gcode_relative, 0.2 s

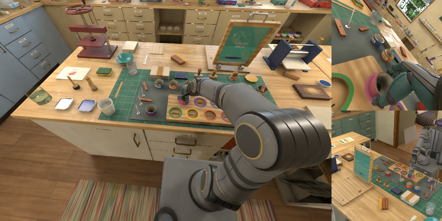R 474 106 56, 0 0 -100, 97 26 0, 55, tips 12 2 104, 18 70 106, 3 70 105. Base. Head 6 54. Camera 12 166 572, 58 6 -81, 10 -99 0

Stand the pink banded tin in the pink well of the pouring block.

G91 G1 X1.6 Y1.8 Z20.9 A0.0 B0.0 C0.0 S62.9
M100 (thumb) 0.0 -3.4 0.0
M100 (index) 0.0 4.8 0.0
M100 (middle) 0.0 5.7 0.0
